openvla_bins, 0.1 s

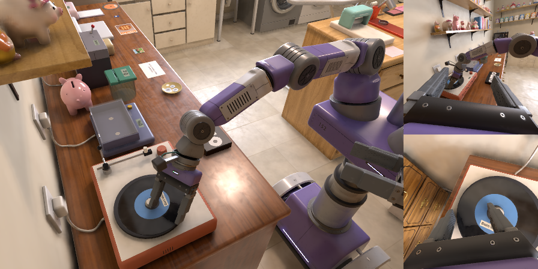R -87 188 687, -34 92 18, -85 -38 37, 72. L 276 47 497, -81 -37 45, 57 -32 76, 94. Camera 706, 3 -72 -69

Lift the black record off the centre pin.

129 129 128 128 128 128 194 128 128 128 128 128 128 255
